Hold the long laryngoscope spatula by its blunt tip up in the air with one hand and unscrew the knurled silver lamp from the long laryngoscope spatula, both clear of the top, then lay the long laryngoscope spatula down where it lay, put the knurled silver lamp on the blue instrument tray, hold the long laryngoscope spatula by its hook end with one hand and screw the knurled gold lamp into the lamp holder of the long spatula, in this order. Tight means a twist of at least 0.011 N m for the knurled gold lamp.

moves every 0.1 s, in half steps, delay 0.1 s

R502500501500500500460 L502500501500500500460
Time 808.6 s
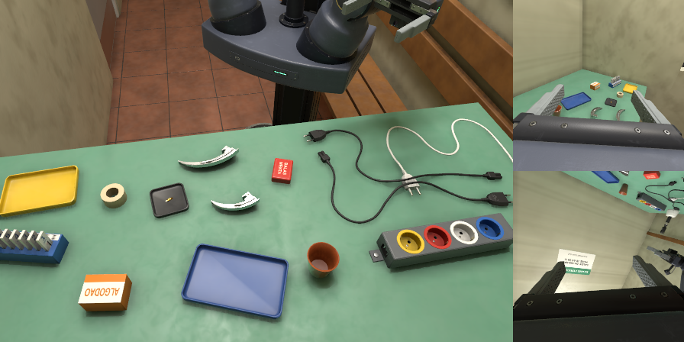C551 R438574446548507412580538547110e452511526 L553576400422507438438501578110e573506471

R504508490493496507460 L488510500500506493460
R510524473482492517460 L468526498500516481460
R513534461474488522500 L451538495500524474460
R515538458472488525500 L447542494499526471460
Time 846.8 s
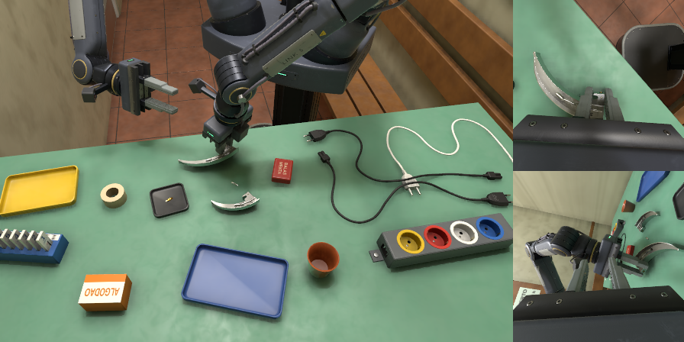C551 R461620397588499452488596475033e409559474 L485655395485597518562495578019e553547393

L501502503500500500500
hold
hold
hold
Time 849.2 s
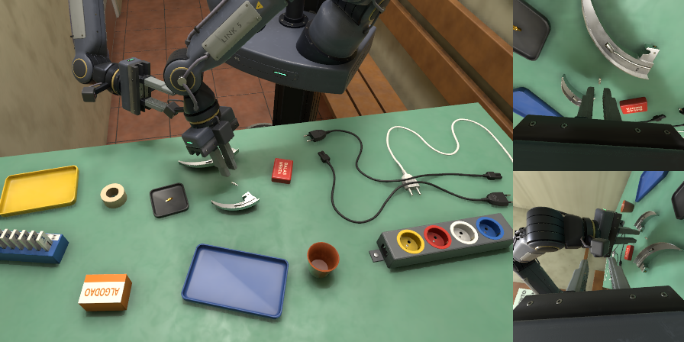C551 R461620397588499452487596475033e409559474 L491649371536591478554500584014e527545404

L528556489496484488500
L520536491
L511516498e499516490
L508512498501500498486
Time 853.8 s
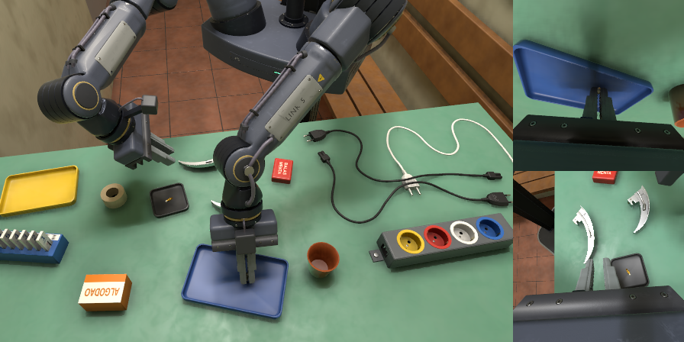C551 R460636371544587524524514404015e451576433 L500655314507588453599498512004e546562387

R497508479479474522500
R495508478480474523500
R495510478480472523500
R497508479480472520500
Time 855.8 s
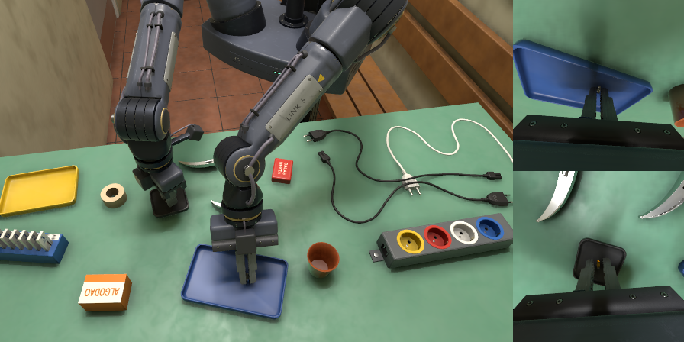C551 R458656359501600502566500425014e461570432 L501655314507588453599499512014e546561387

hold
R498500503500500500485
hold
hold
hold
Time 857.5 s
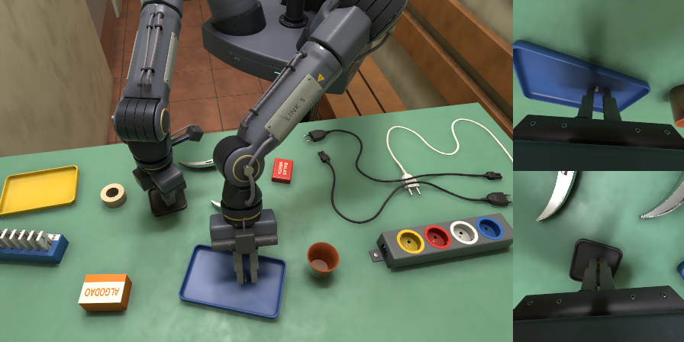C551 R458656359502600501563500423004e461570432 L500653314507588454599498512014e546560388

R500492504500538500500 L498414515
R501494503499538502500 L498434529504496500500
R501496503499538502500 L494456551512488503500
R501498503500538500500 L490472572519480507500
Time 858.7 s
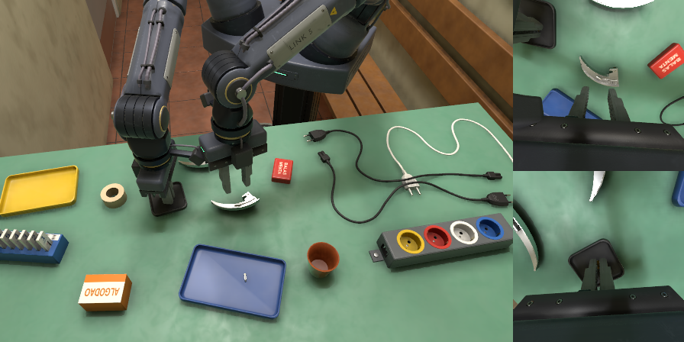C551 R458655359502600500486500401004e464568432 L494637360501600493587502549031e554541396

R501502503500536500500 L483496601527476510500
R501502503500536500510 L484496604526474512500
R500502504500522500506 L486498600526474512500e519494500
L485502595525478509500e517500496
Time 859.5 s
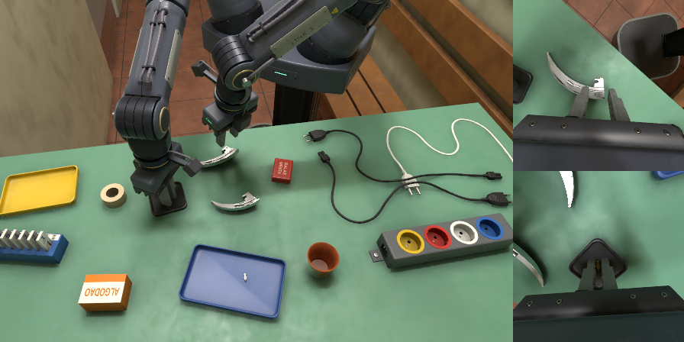C551 R458656359502600500463500407009e465568432 L487643393488597520571494571031e556540396

R503496502493500488500
R503494502491500477500 L501498503
R502494501488500471500
R502494501487500468500
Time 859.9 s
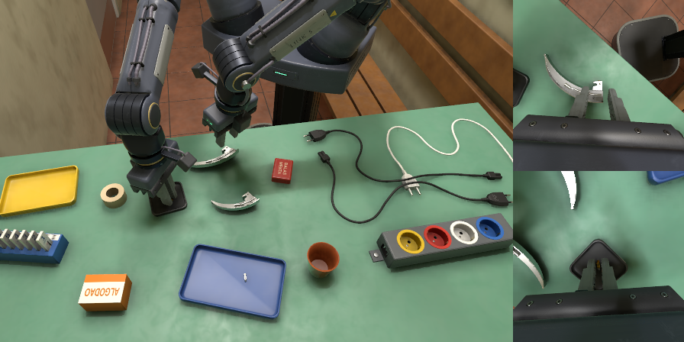C551 R458655359515599494463500407009e459565434 L487644393488597520571494570031e556540397

R502496501487500468500
R502496501487500468500
R503496502488500471500
R502494501488500471500
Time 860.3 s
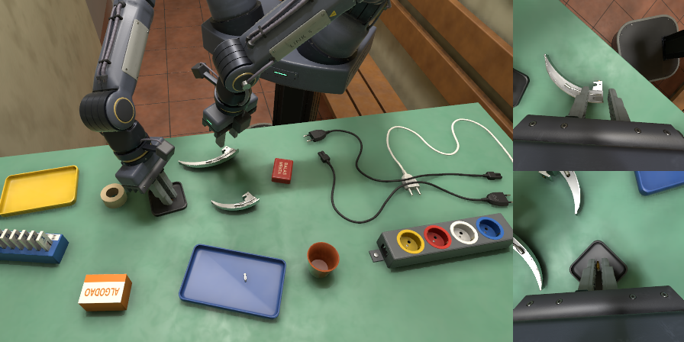C551 R459654358536592486463500407009e448566437 L487644393488597520571494570031e556540397

R502496501487500468500
R499498502488500471500
R501500503493500481500
R501500503
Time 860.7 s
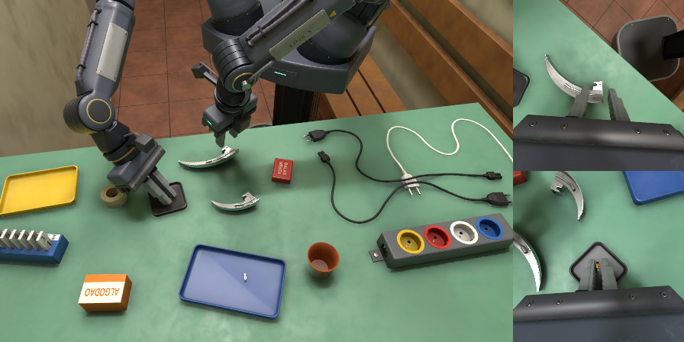C551 R459654358553582479463500407009e439570440 L487644393488597520571494570031e556540397

hold
hold
hold
R501500503500500500491
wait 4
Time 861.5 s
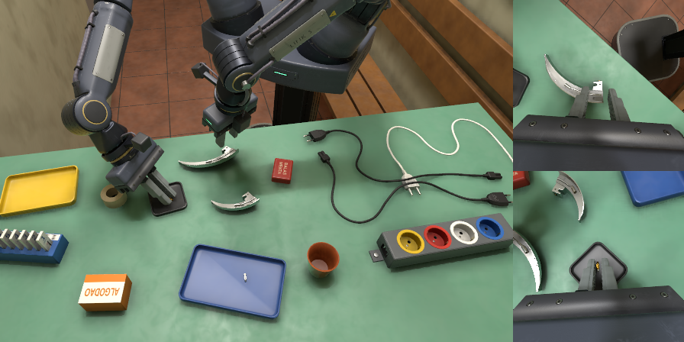C551 R459654358554582479463500407004e438571440 L487644393488597520571494570031e556540396

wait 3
R502500501500500500510
R502500501500500500506
hold
hold
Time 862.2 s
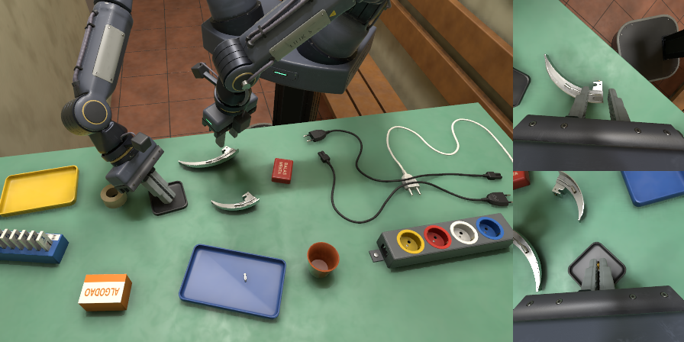C551 R459654358554582479463500407014e439571440 L487644393488597520571494570031e556540396

hold
hold
hold
hold
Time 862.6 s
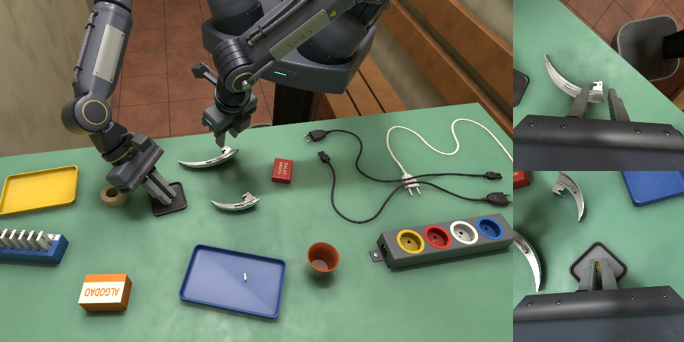C551 R459654358554582479463500407009e439571440 L487644393488597520571494570031e556540396

hold
R501500503499500502491
hold
hold
hold
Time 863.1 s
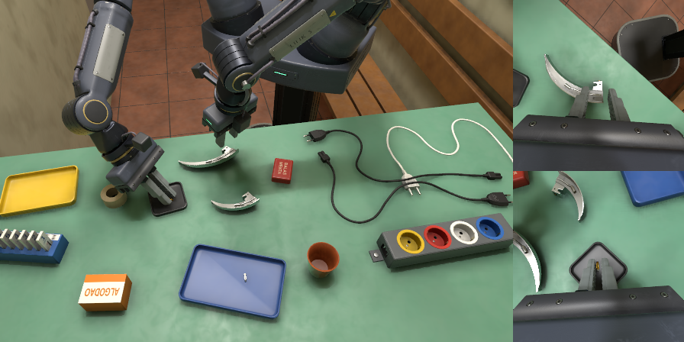C551 R459654358553582479463500407004e439570440 L487644393488597520571494570031e556540396

hold
hold
hold
hold
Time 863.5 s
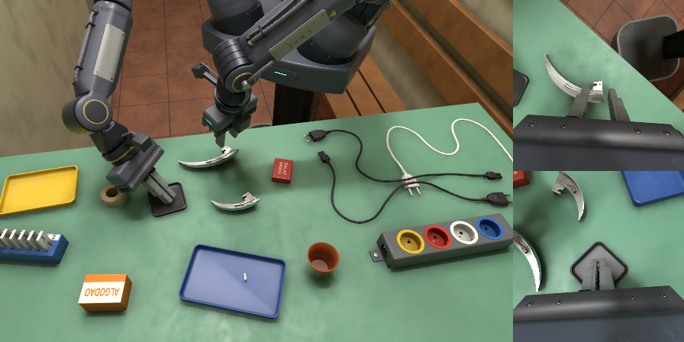C551 R459654358553582479463500407003e439570440 L487644393488597520571494570031e556540396

R502470504 L497532508
R503444507 L492562512
R505438515495494504500 L493562515
R508460524491490506500 L495538508
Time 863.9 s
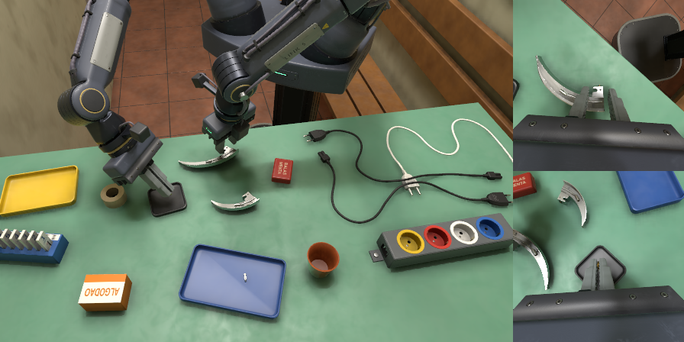C551 R459646360553582479465498406003e438563442 L486653395488597520571494570031e552545394

R506478520492492505500 L498518506
hold
hold
L502500501500500500469
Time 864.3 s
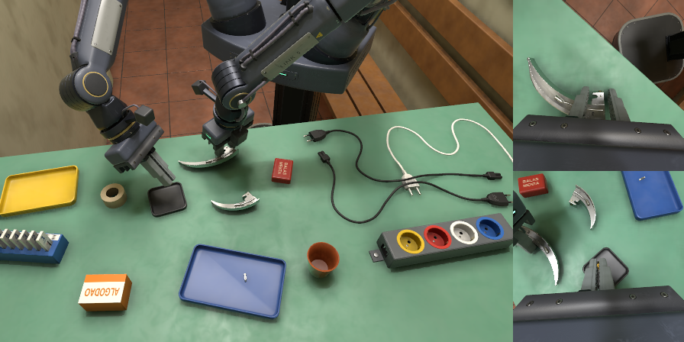C551 R460644362552583478468494405003e438559445 L486655395488597520571494570031e551546394

R501498503
hold
hold
hold
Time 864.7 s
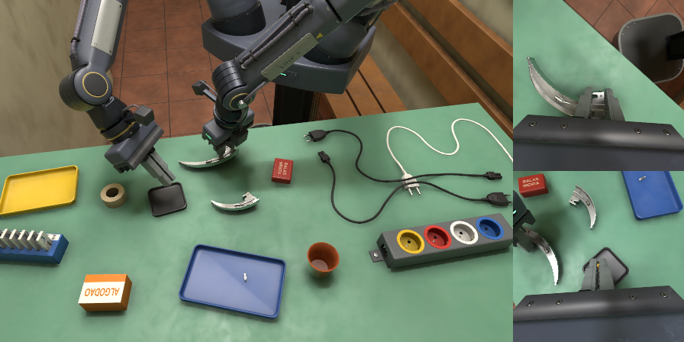C551 R460644362552583478468495405003e438559445 L486655395488597520571494570020e551546394

hold
L501498503
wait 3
R505496518491490506500
R511494535484480514500 L499500502
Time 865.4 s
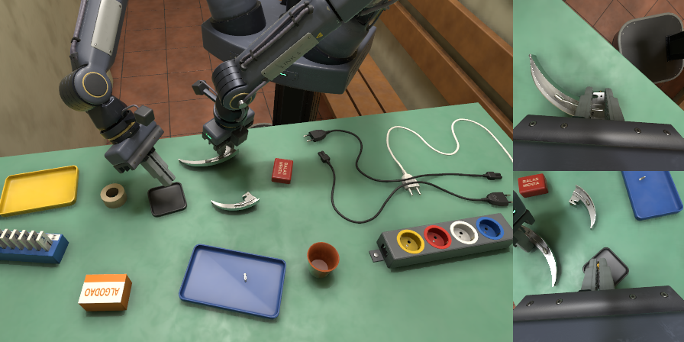C551 R460644363551583477470492405003e437558445 L486655395488597520571494570019e551546394

R514492549479476518500e496446533
R515496550478476517500e496450533
R515496550478476517500e492456535 L502502501
R513498551479476518500
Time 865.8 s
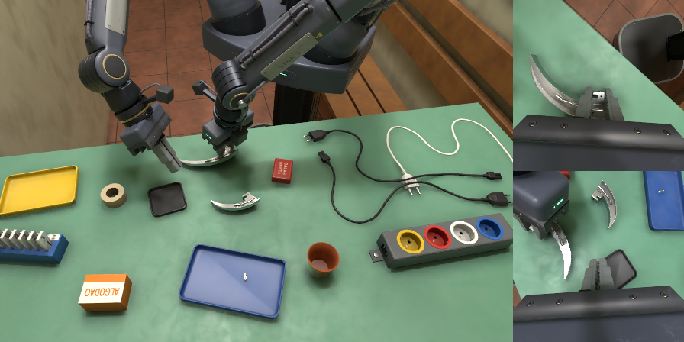C551 R463643373545585472489474404003e436547453 L486655395487597520571495570019e551546394

R515496550479476518500
R516498548480476516500
R518502542481478514500
R520510532484480514500
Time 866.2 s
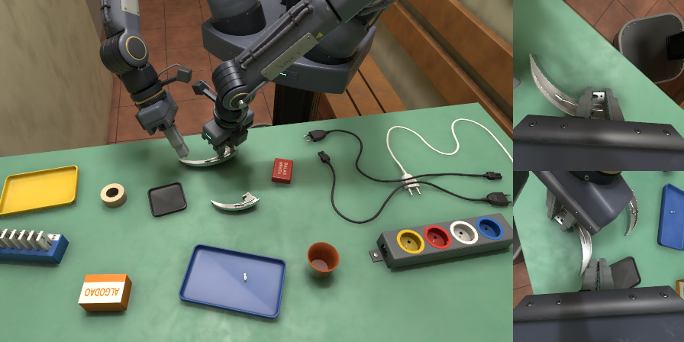C551 R466643382540585467509460409003e433541460 L486656395487597520571495570019e551546394

R531522515490488508500
R537530502
R527524498
hold
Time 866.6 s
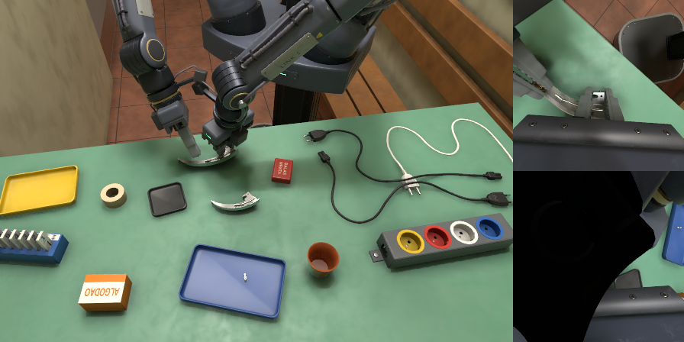C551 R472648384539585465515457411003e434542458 L486656395487597520571495570019e551546394

hold
hold
R504508500499504502500
R507516500499510502500
R506512502
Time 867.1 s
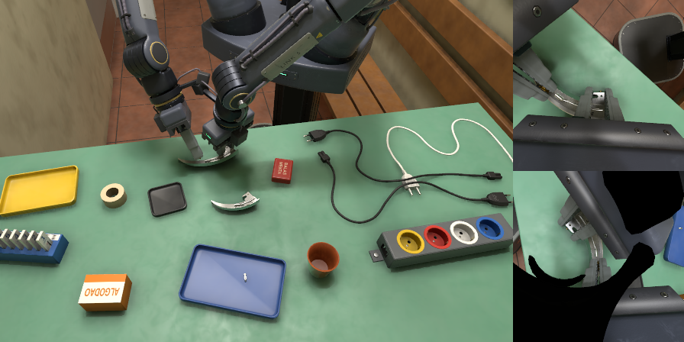C551 R472649384538585464513457411003e435543456 L486656395487597520571495570019e551546394

hold
hold
hold
R504500500
R507502500499500497500
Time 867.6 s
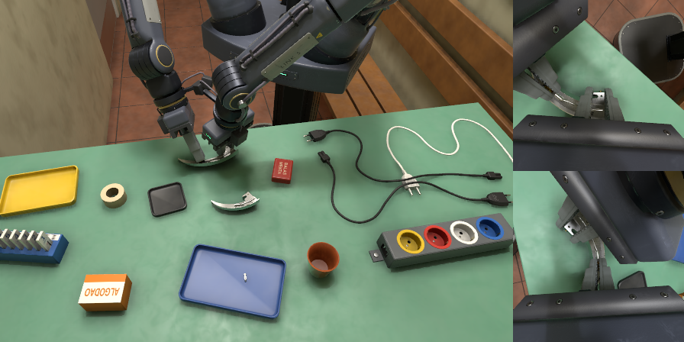C551 R473651384537585463511457411003e436543456 L486656395487597520571495570019e551546394

R507502500
R506500502
R507500500
R507500500
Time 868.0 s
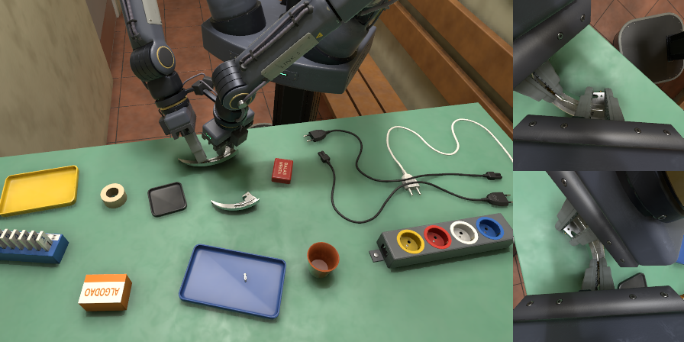C551 R474651383538585463511456411003e435543456 L486656395487597520571495570019e551546394

hold
hold
R506500502502498494500
R504500500503494488500
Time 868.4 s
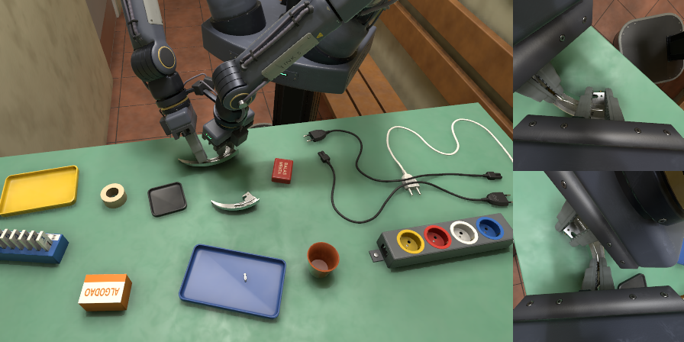C551 R474651383539585464511457411003e435544456 L486656395487597520571495571019e551546394

R504500500505492484500
R504500500504492486500
R504500500504496490500
hold
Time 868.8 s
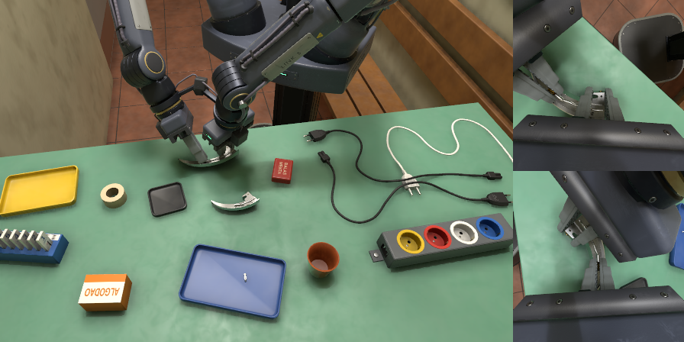C551 R474651383548582469511459410004e430549456 L486655395488597520570494571019e551546394

hold
R501498503
R501496503
R501494503
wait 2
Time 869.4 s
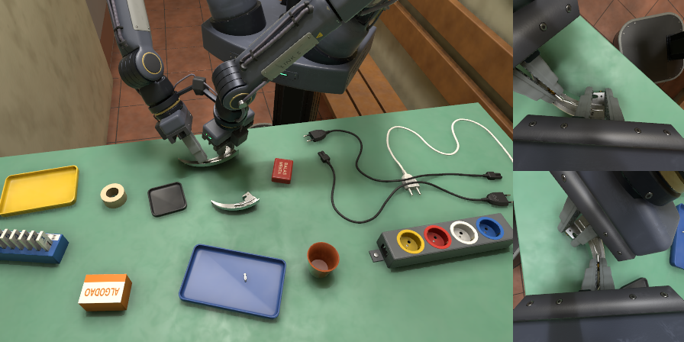C551 R474651384548582469511459409004e430548457 L486655395487597520571495571019e551546394

hold
R501498503500500500500
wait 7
R502498501500500500510
R502498501500500500506
hold
hold
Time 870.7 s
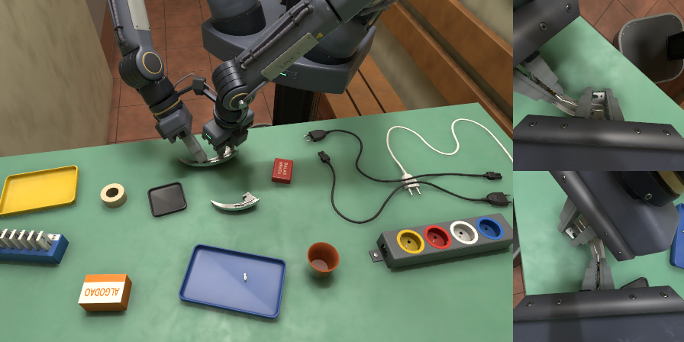C551 R474651384548582469511459409004e430548456 L486655395488597520571495571019e551546394

hold
hold
R501500503498498499500
R500496504496496491500
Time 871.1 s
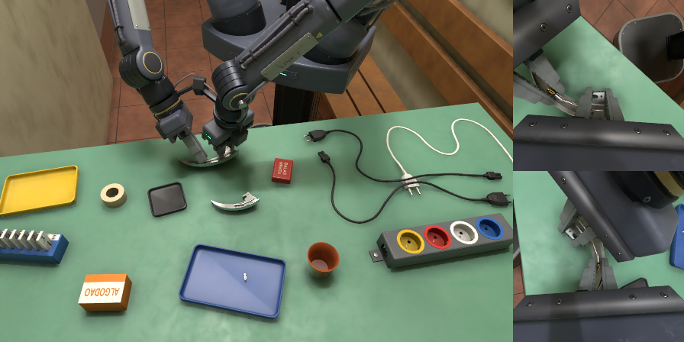C551 R474651384548582469511459410009e429549457 L486655395488597520571495570019e551546394

R501492506494494484500
R501492506493492481500
R502492504494492484491
R503496507498496489500
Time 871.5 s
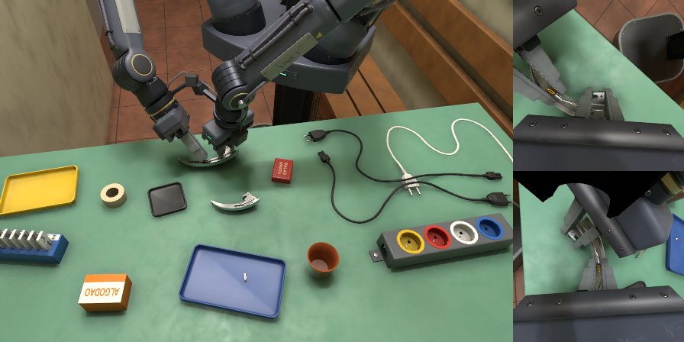C551 R475650384559574468511454412009e421555460 L486656395488597520571495570019e551546394

R504500509
R504504512
R501506510
hold
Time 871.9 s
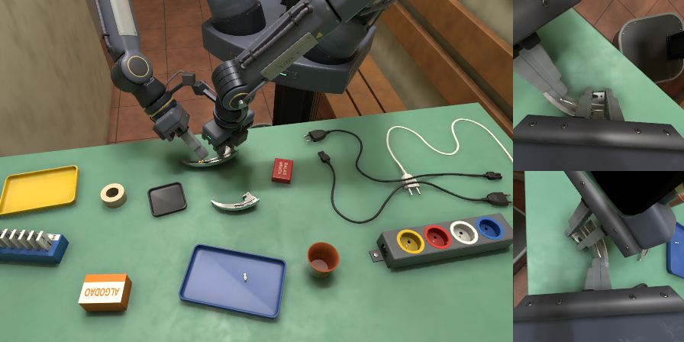C551 R475650386560573468510454412000e420556461 L486656395488597520571495570019e551546394

R501504503
R502506501
R502508497
R503502492
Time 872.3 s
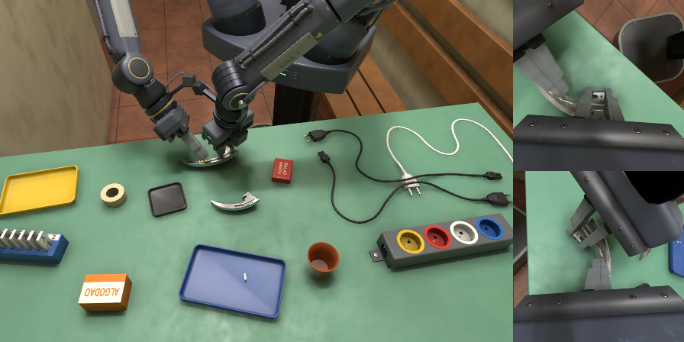C551 R475651386561573468510454412000e420557460 L486655395488597520571494571019e551546394

R503498488
R504496483
R504494483
R504494483
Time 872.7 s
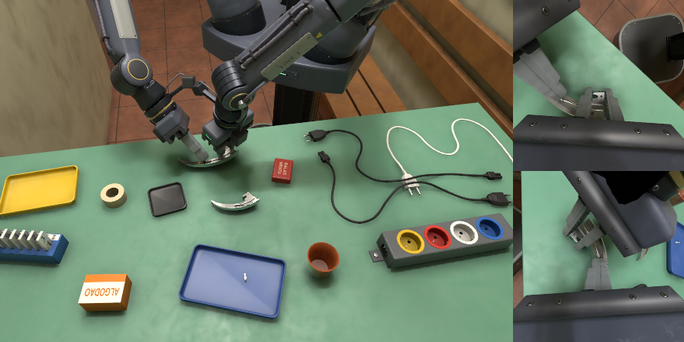C551 R475650384561573469510454412000e421557459 L486655395488597520570494571019e551546394

R502494485
R502494494
R500494504
R497502519
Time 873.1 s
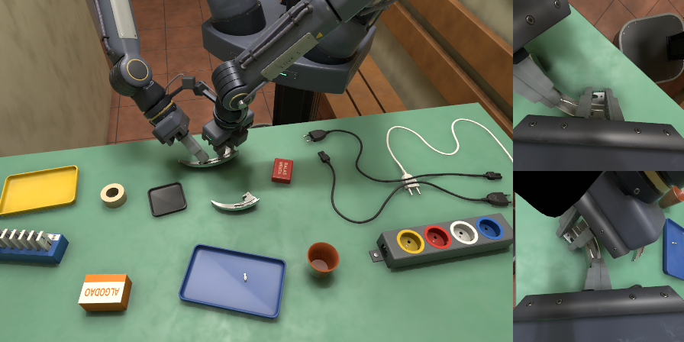C551 R476649382560573469510454412000e421556459 L486655395488597520571495571019e551546394

R498510529
R499514521
R502510504
R503504492
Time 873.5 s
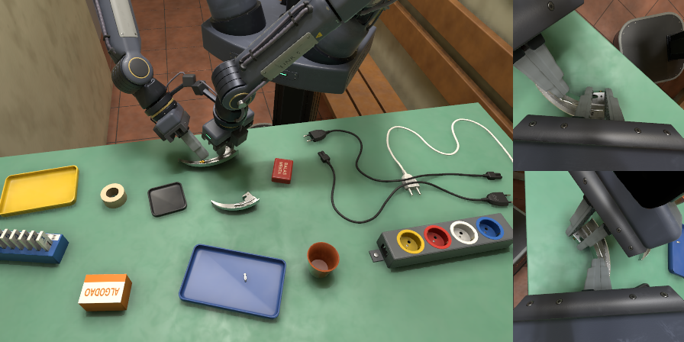C551 R475651386561573468510454412000e419557460 L486655395488597520571494571019e551546394

R503498488
R504496483
R504496483
R504494483
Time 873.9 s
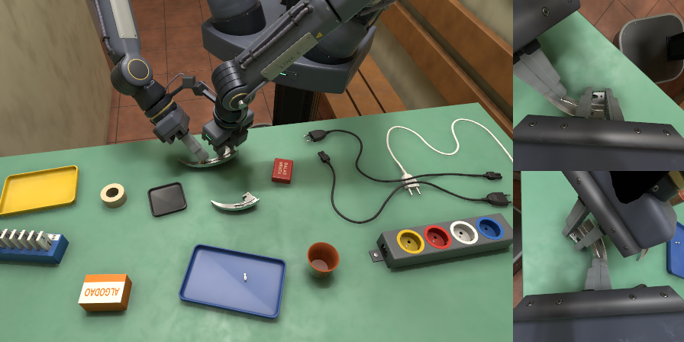C551 R476650384561573469510454412000e421557459 L486655395488597520570494571019e551546394

R502494485
R501492491
R500494504
R499502521
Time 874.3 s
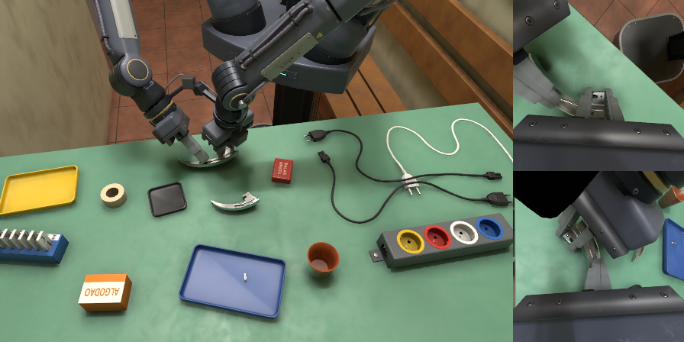C551 R476649382560573469510454412000e421557459 L486655395488597520571495571019e551546394

R497510531
R499514521
R502512504
R505504492
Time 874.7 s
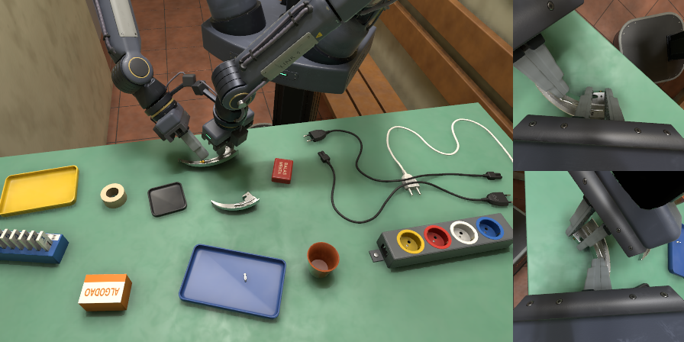C551 R475651386560573468510454412000e419557461 L486655395488597520571494571019e551546394

R504498486
R505496482
R504496483
R504494483
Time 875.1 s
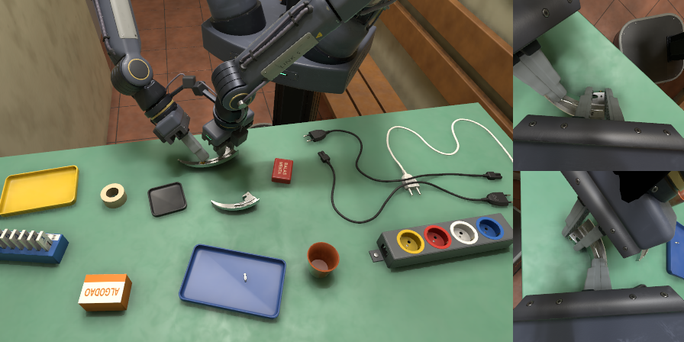C551 R476650384561573469510454412000e421557459 L486655395488597520570494571019e551546394

R502494485
R500492493
R500494504
R498502522
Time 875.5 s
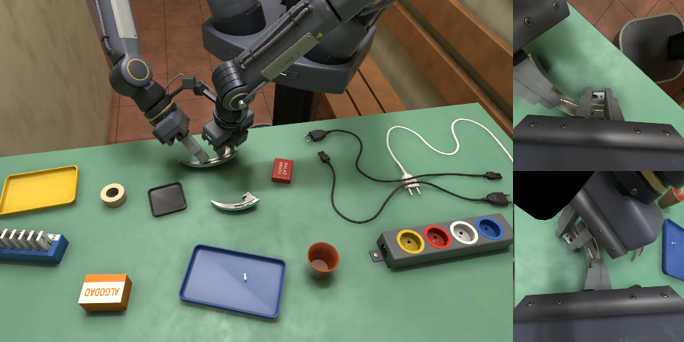C551 R476649382561573469510454412000e421557459 L486655395488597520571495571019e551546394

R497512531
R500514519
R503512502
R505504492
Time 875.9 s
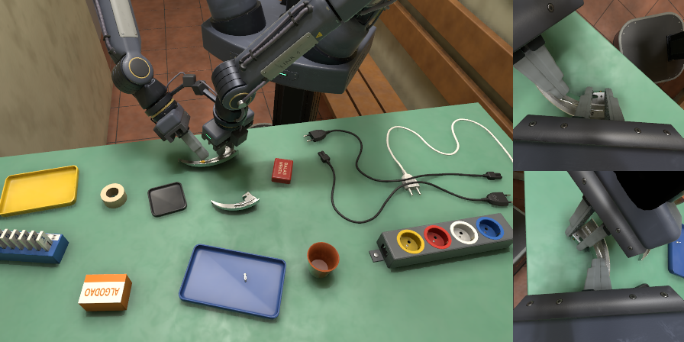C551 R475651386560573468510454412000e419557460 L486655395488597520570494571019e551546394

R504500486
R504496483
R504496483
R505494482
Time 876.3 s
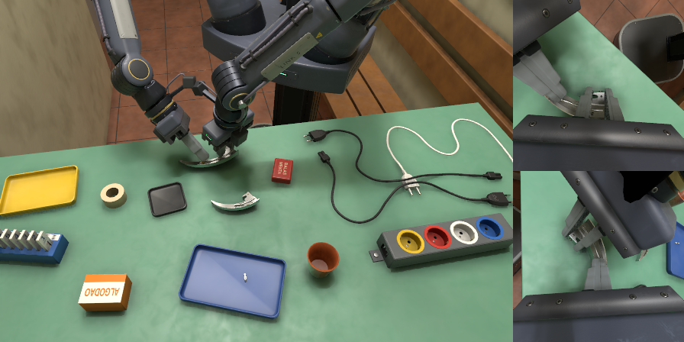C551 R476650384561573469510454412000e420557459 L486655395488597520570494571019e551546394

R504494483
R500492493e509494494
R498492503
R499502521
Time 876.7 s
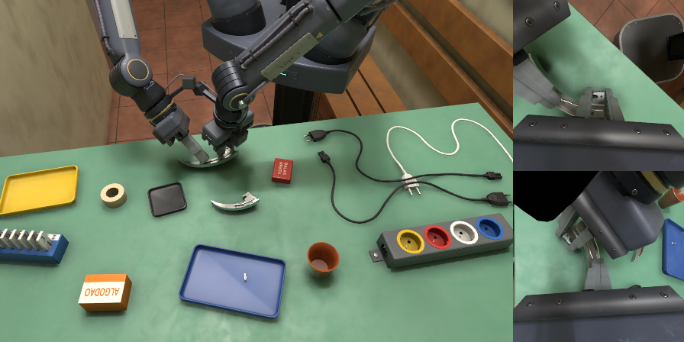C551 R476649382560573469510454412000e422556459 L486655395488597520571495571019e551546394

R499512531
R500514519
R502512501
R503504492
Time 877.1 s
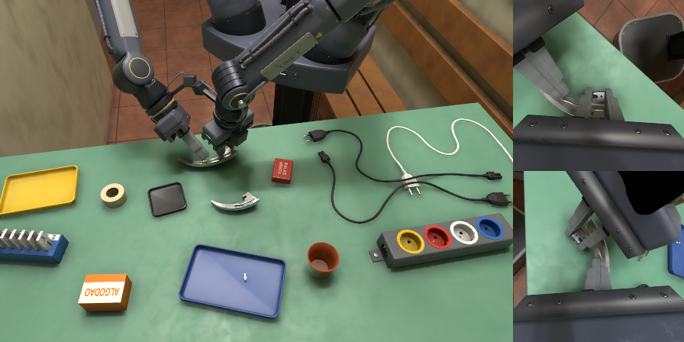C551 R476651385561573468510454412000e420557460 L486655395488597520570494571019e550546394

R503500488
R503498481
R503494481
R501492479
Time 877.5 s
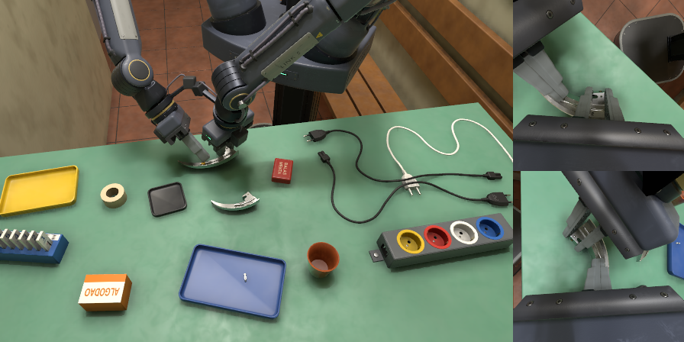C551 R476651383561573469510454412000e421557459 L486655394487597519570495572019e551546394

R502490482
R501490491
R498490506
R490502531
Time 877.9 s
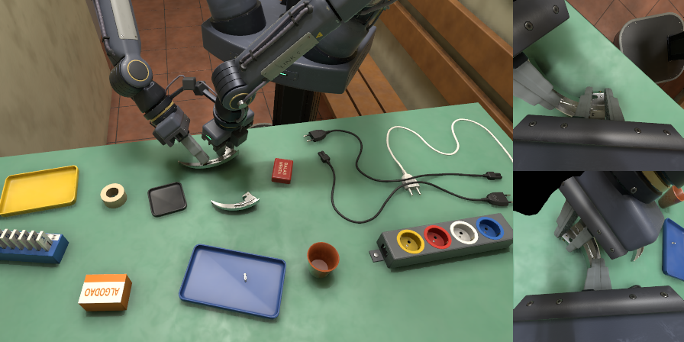C551 R476649382560573469510454412000e422556458 L486655395488597520571495571019e551546394

R485512545
R487512535
hold
R501500503
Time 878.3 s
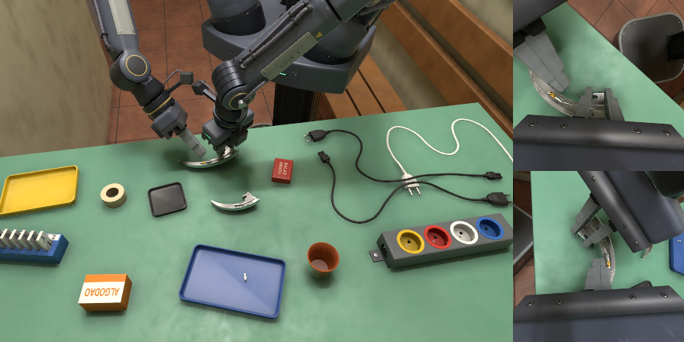C551 R474651388560573468510454412000e418556462 L486655395488597520571495570019e551546394

hold
R502500501502498501500
R502498497513496501500
R504496493527494503500
R508496491534494503500
